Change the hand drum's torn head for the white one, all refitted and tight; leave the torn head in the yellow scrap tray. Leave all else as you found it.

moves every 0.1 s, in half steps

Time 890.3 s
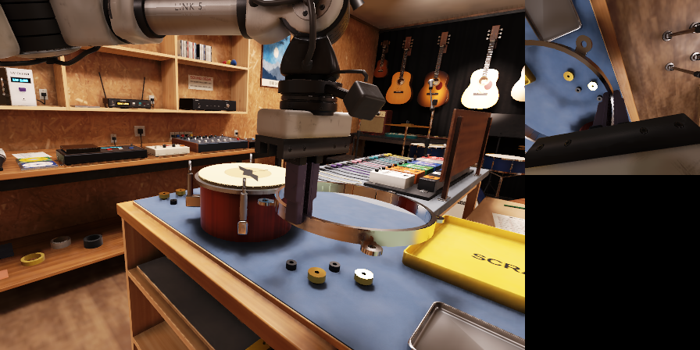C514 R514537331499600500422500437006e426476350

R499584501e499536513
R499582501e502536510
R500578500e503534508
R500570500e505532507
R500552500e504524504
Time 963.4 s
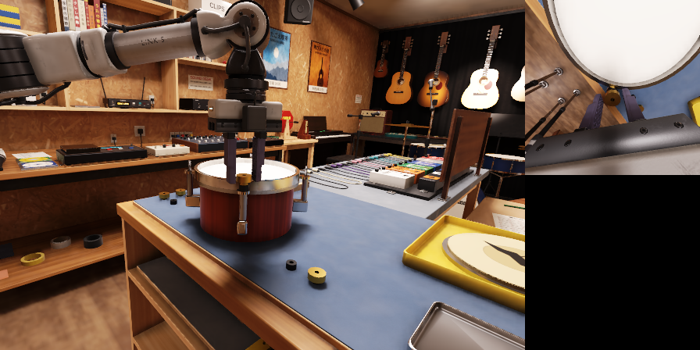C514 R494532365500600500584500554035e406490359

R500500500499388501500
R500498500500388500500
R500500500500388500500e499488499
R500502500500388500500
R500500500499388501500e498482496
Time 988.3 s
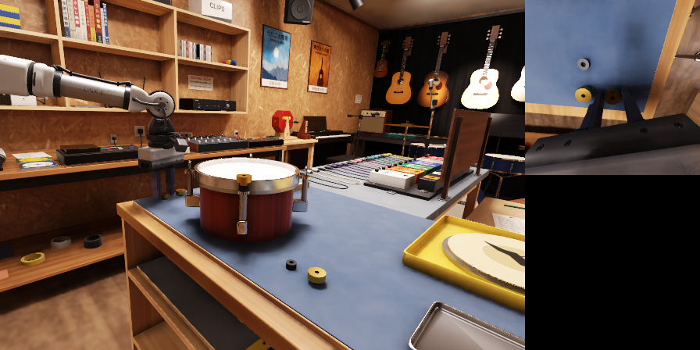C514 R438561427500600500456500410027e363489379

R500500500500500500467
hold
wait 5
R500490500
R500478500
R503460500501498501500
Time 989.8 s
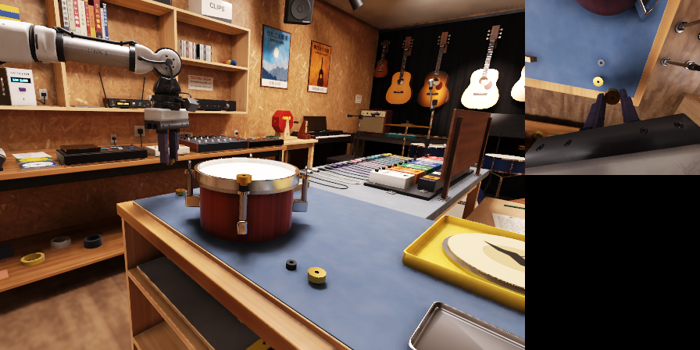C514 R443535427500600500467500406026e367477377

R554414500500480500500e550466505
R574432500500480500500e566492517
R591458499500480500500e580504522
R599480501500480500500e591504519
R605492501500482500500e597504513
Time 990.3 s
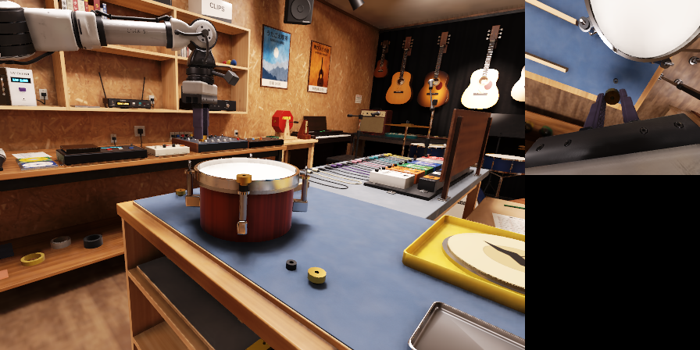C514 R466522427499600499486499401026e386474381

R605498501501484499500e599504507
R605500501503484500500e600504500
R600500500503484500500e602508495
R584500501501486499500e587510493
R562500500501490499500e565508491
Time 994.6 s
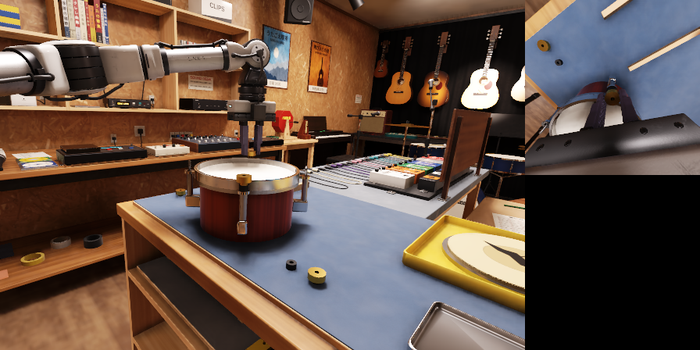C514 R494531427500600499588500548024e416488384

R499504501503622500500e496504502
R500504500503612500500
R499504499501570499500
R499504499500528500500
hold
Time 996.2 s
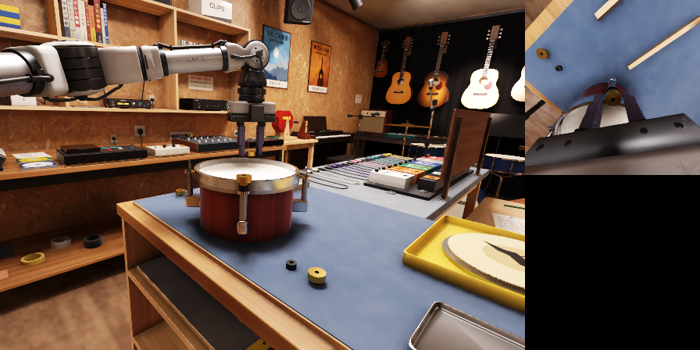C514 R494532427500600500588500548035e416488384

R500500500500386500500
R500498500500386500500e499492499
R500500500497386500500
R500500500497386500500e501494499
R500502500500386500500
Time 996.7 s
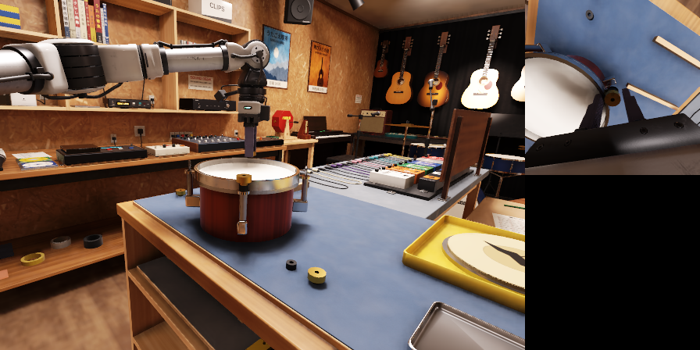C514 R494532427500600500500500600035e416487384

R500500500500386500500e499492499
R500500500500386500500
R500498500500386500500
R500500500497386500500e503490497
R500500500497386500500
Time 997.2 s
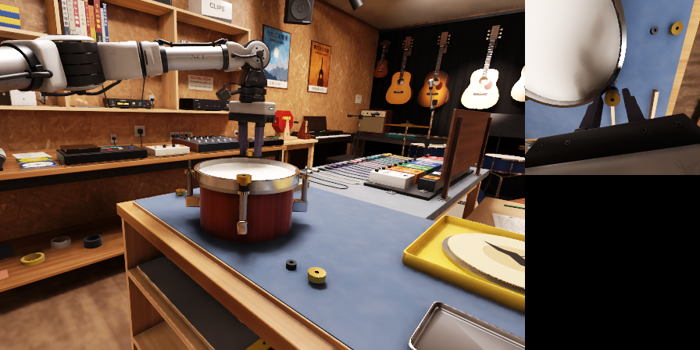C514 R494532427500600500412500548035e416485383

R500500500500386500500
R500500500500386500500e499494499
R499500501499386499500
R500500500499386499500e501490499
R500500500500386500500
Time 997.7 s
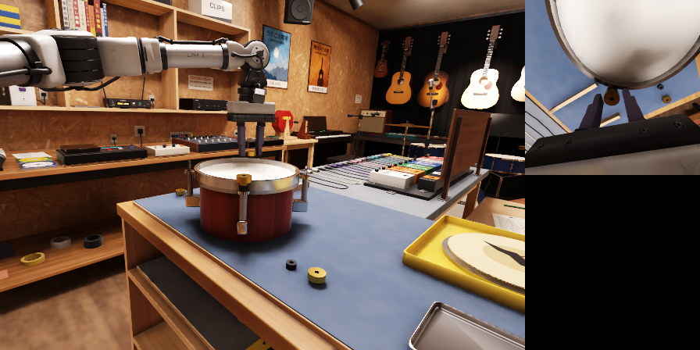C514 R494532427500600500416500446035e416483383

R500498500500386500500
R500500500499394499465e497490497
R500502500499434499500
R500500500500476500500
hold
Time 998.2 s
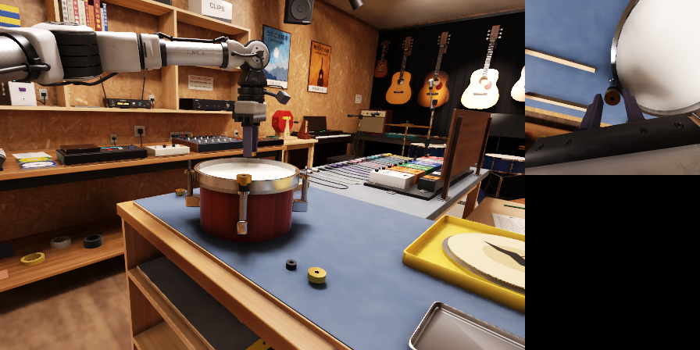C514 R494532427500600500473500404035e416481382

hold
hold
R500500500500508500500
R500500500500550500500
R500500500500596500500e501506501
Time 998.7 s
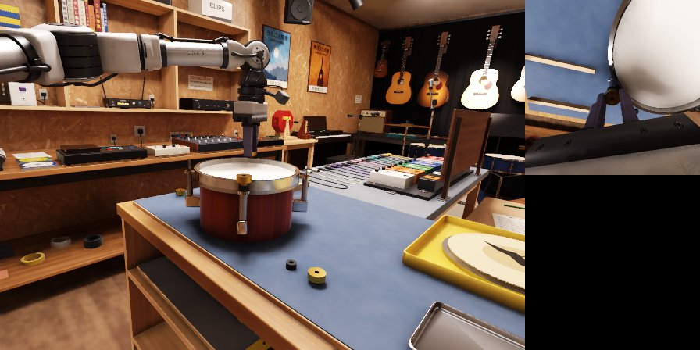C514 R494532427500600500467500406024e416482382

R500500500501616501500
R500500500501618501500
R500500500501620499500e497506503
R499500499501620499500
R499500499503620500500
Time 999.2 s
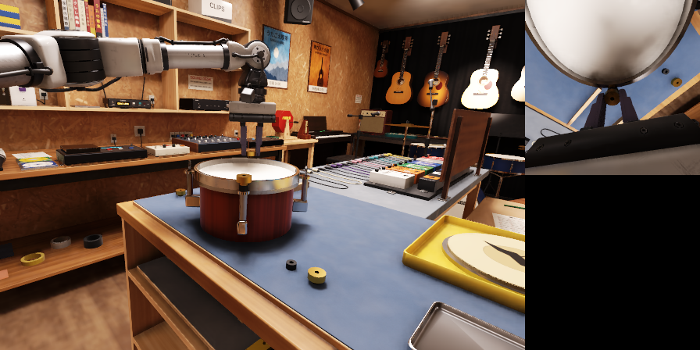C514 R494532427500600500401500485024e416484383

R499500499501620499500e497506503
R499500499500620500500
R499500499501620501500e497504500
R499500499501620501500
R499500499501620501500e497504500
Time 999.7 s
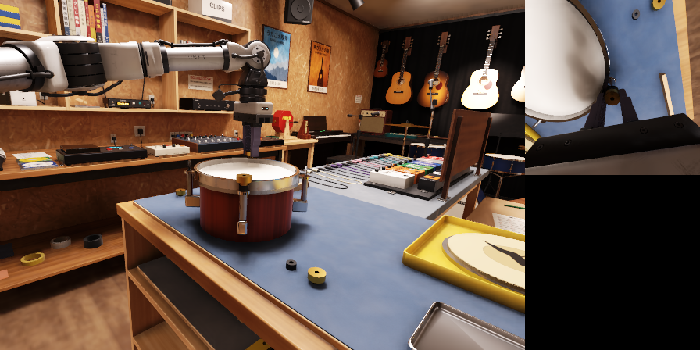C514 R494532427500600500453500588024e416486383

R497500500501620501500
R497500500503620500500e497506503
R497500500503620500500
R497500500503620500500e496502502
R499500501503620500500
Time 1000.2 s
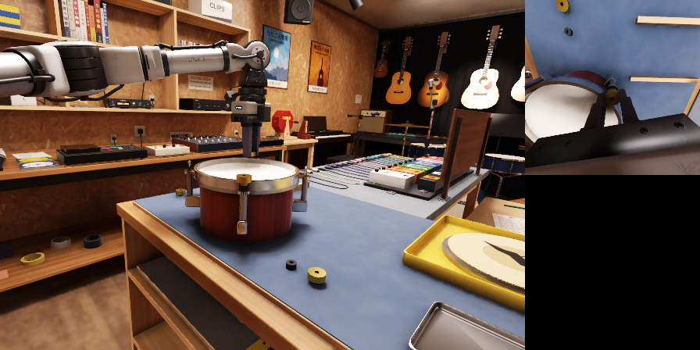C514 R494532427500600499560500580024e416488384

R499500501503620500500e497500500
R499500501503620500500
R499500501501620499500e499502501
R500500503501620499500
R500500503503610497500
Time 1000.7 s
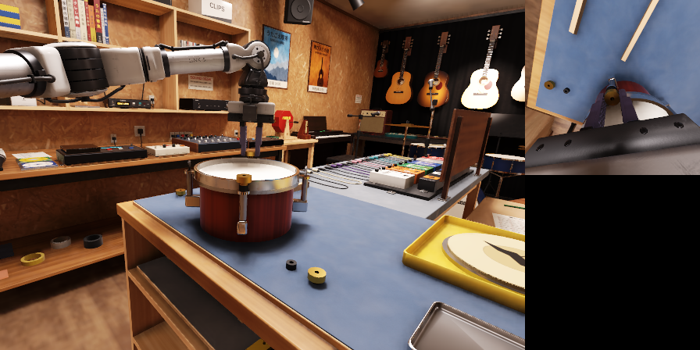C514 R494532426499600499598501480024e417489384

R500500503503570497500e493500502
R500500503501526499500
hold
hold
R500500503501498499511
hold
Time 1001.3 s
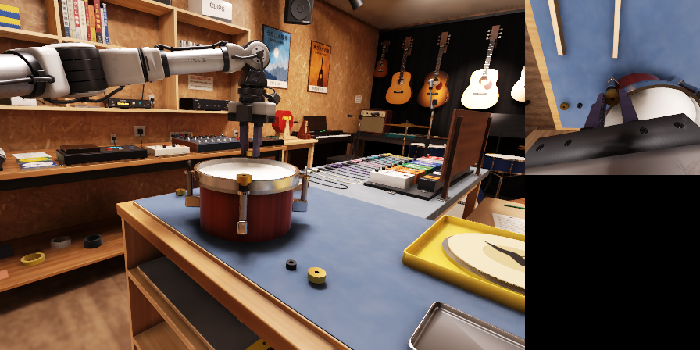C514 R494532427500600500587500451024e416489384

hold
hold
hold
hold
R501498499500492500500
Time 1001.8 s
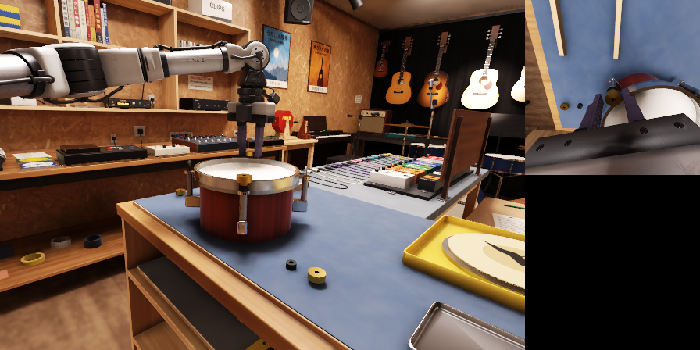C514 R494532427500600500588500452035e416489384

R501498499500452500500
R501500499499410499500e501496501
R500500500499390499500
R499500501500386500500
R500500500499386501500e504494498
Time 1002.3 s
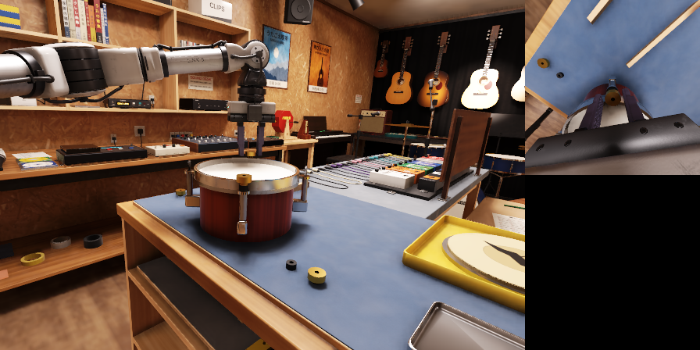C514 R494532427500600500593500537035e416489384

R500500500497386500500
R500500500500386500500e499492499
R500502500500386500500
R500500500500386500500e499492499
R500500500499386499500
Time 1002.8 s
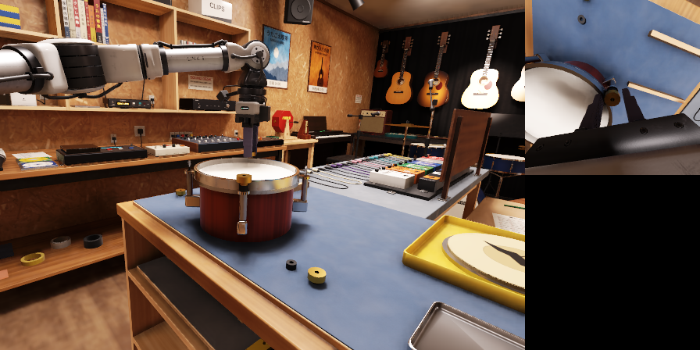C514 R494532427500600501512499599035e416487384

R500498500499386499500
R500500500497386500500e503492497
R500500500499386501500
R500498500500386500500
R500500500499386499500e500492500
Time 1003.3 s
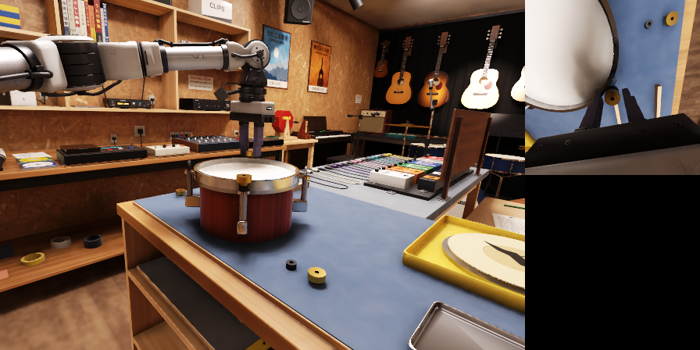C514 R494532427500600500419500559035e416486383

R500502500499386499500
R500500500499386501500
R500500500499386501500e501492496
R500500500500386500500
R499498499499386499500
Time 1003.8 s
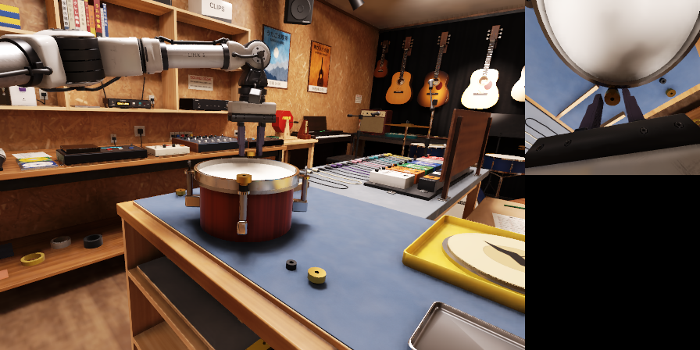C514 R494532427500600500410500457035e416484383

R500498500499386499500e497490497
R500500500500394500465
R500500500500434500500
R500500500500476500500
hold
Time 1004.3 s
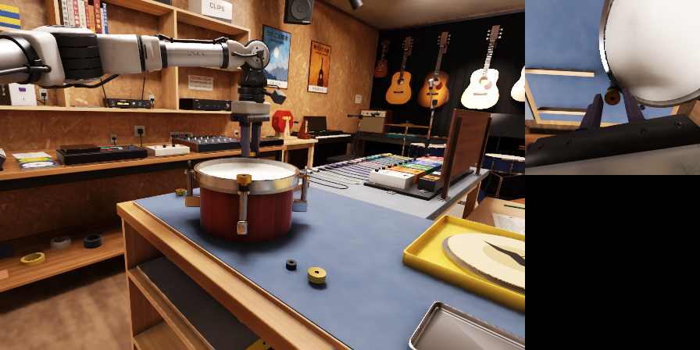C514 R494532427500600500452500412031e416482383

R500500500
hold
R500500500500508500500
R500500500500550500500
R500500500500596500500e500504500
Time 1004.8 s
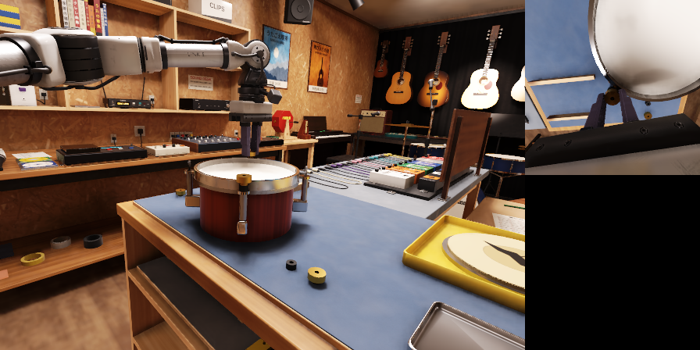C514 R494532427500600500431500428024e416483383

R500500500500616500500
R500500500500618500500e501506501
R500500500503620500500
R500500500503620500500e496506502
R500500500500620500500
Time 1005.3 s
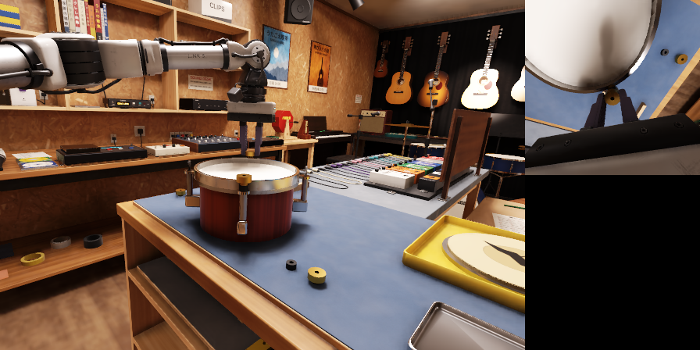C514 R494532427500600500405500530024e416485383

R500500500500620500500e500502500
R499500499501620499500
R499500499501620499500
R499500499501620501500e497506500
R500500500501620501500
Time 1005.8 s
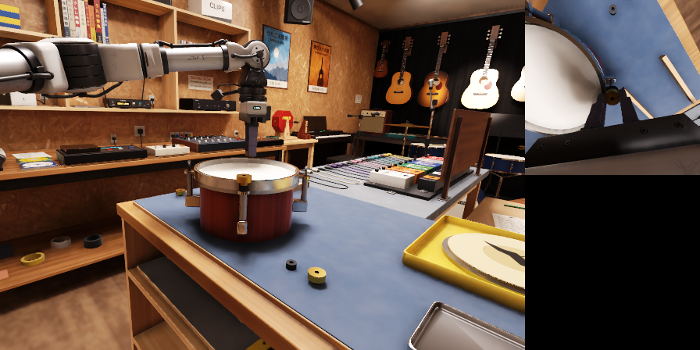C514 R494532427500600500486500599024e416486384

R500500500503620500500e499504501
R499500501503620500500
R499500501503620500500e499502501
R499500501503620500500
R499500501503620500500e497502500
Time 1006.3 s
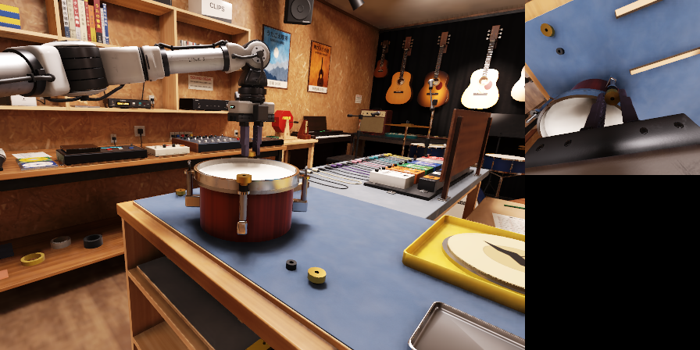C514 R494532427500600499584501555024e416488384

R499500501503620500500
R499500501501620499500e494504500
R500500500501620499500
R500500500501620499500e494504500
R501500501501612499500
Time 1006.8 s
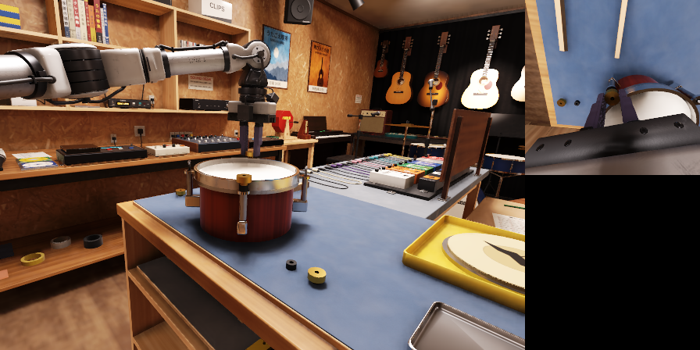C514 R494532427499600499586500449024e417489384

R501500501501570499500
hold
hold
hold
R501500501501500499511
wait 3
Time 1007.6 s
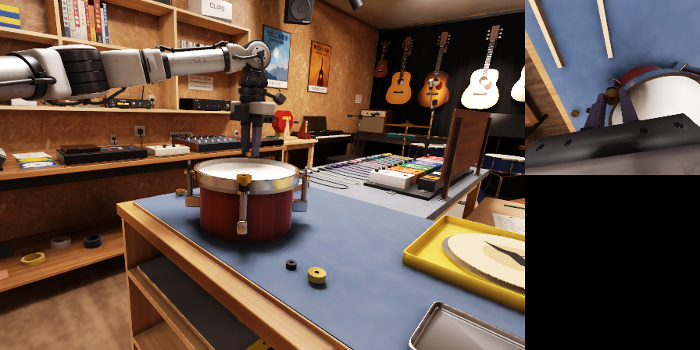C514 R494532427499600500574500432030e417490384

hold
hold
R499500499499474499500e493492499
R500500500499430499500
R499500501500400500500
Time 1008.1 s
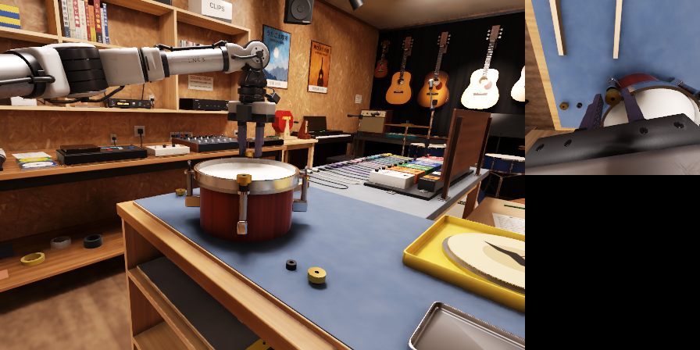C514 R494532427500600499592500461035e416489384

R500500500500390500500e497496500
R500500500500386500500
R500500500500386500500e499494499
R501502499499388499500
R500500500499388499500e501496501
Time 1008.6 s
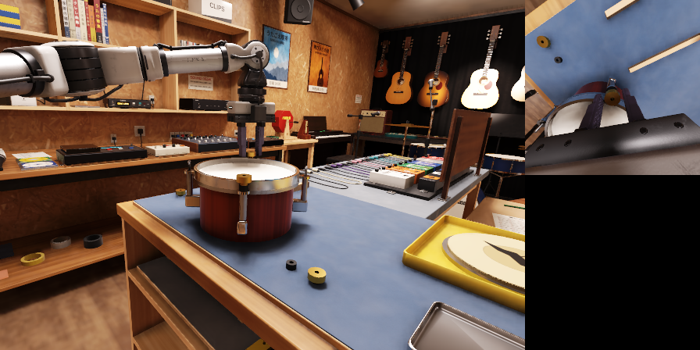C514 R494532427501600500579499561035e416488384

R500500500499388501500
R500500500499388501500e500494497
R500500500499388499500
R499498501499386499500e500492500
R500500500499386501500
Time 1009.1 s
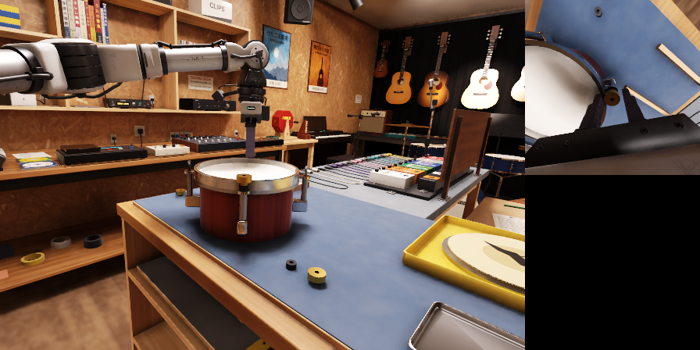C514 R494532427500600500485500599035e416487384

R501500499499388501500e503492497
R500502500500388500500
R499500501500388500500e499492499
R500500500499388499500
R501498499499388499500
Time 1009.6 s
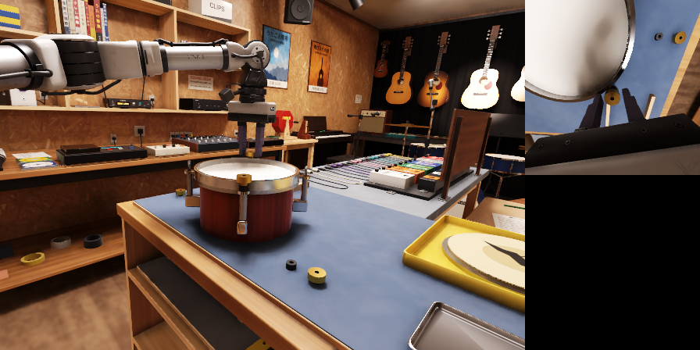C514 R494532427500600500407500536035e416485383

R500500500499388499500e499494499
R500500500499386501500
R500500500499386501500e501490496
R500500500500388500500
R499500501500388500500e497490497
